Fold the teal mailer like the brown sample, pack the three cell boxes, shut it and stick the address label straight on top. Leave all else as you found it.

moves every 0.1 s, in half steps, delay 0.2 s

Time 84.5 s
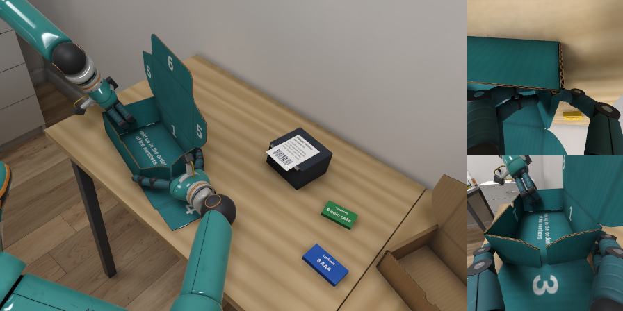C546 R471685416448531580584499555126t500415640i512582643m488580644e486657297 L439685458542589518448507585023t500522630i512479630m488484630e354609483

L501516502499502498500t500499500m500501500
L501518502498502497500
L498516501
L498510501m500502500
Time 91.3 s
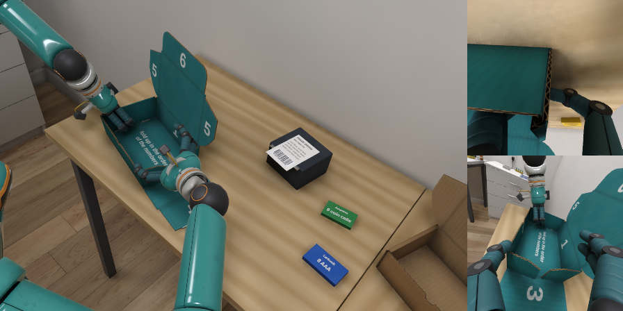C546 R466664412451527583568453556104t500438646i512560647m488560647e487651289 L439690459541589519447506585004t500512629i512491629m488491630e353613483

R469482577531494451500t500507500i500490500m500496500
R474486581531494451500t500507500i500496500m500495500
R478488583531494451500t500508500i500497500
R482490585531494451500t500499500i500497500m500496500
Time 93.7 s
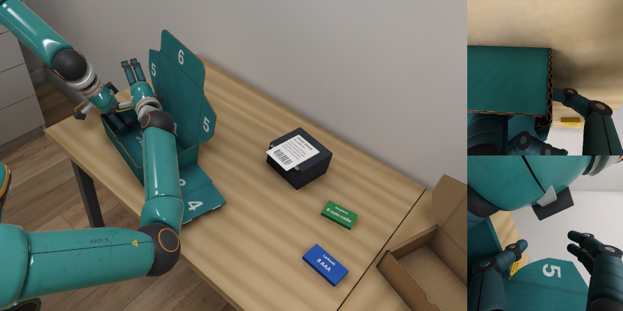C546 R441662471459514590486401509064t500462645i512543647m488544647e474660344 L438690459541589519447506585004t500512629i512491629m488492630e353613483

Rt500480498 Lt500493495i500500501m500506496
Rt500480498 Lt500494496
Lm500506496
Rt500481498 Lt500495497
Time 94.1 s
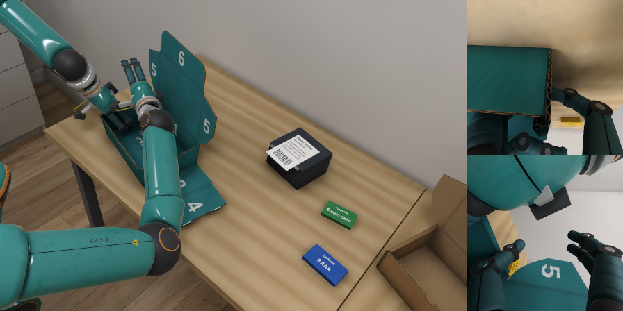C546 R441662471459514590486401509068t500458646i512543647m488544647e475660344 L438690459541589519447506585005t500512629i512490630m488491630e353613483

hold
R502534499t500481498
R502548496t500481497
R504560495 Lm500506497
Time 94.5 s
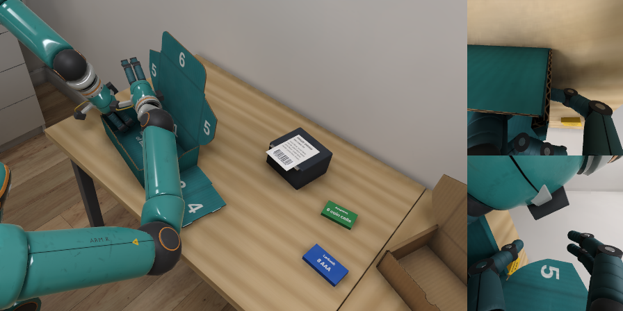C546 R441661471459514590486401509070t500456646i512543647m488544647e475660344 L438690459541589519447506585005t500513629i512490631m488491630e353613483

R504570495
R502502503500500500500t500474497 L502502503t500495497
R504502505t500469497 Li500501499
R501508504t500472496 Lm500506496
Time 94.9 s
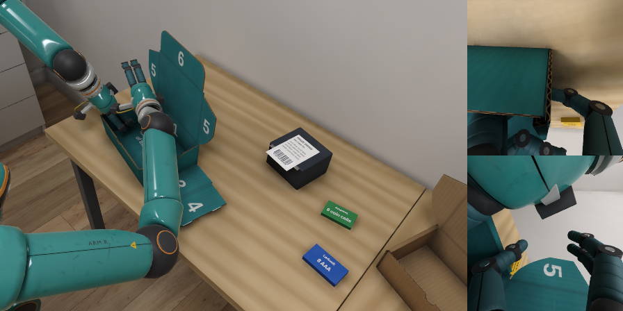C546 R442663470460513591486401508061t500465645i512543647m488544647e474661343 L438690459541589519447506585005t500513629i512489631m488491631e353613483

Lt500496498
Rt500484498
Rt500486498
Rt500488499
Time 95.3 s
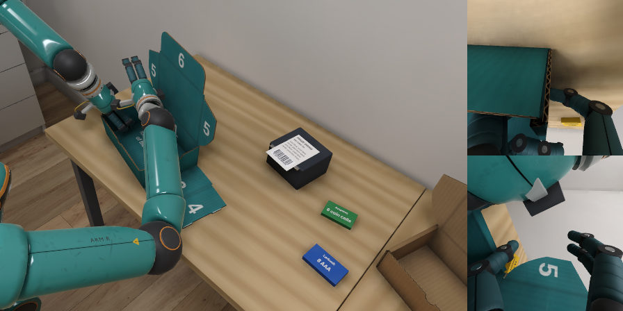C546 R442660471460514591486401509078t500448644i512543647m488544647e475660344 L438690459542589519447506585005t500512629i512489631m488491630e353613483

R501506492t500490499
R503476480500498503500t500491499
R516464455t500494499
R535468425t500506500e537492426
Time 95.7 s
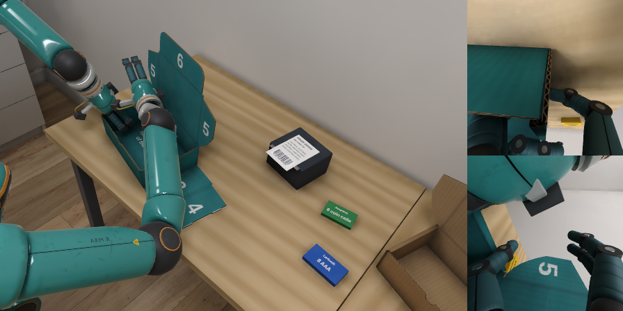C546 R442660471460514590485401509080t500447645i512543647m488544647e476659343 L439690459542589519448506585005t500512629i512489631m488490630e353613483

R548488405t500513501e535500408
R551490403t500513501e527502404
R550492404e518506405
R549490407e511504406
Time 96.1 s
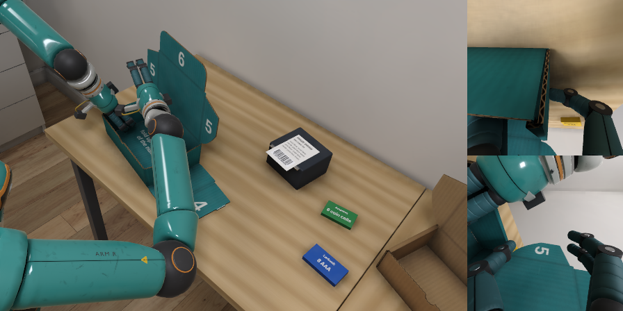C546 R451654454459514590487401509077t500449645i512543647m488544647e484658325 L439690459541589519447506585005t500512629i512489631m488491630e353613483

R536496429e505504431
R516498468e500502470
Re499502496
R500500503 Lt500497499i500502498
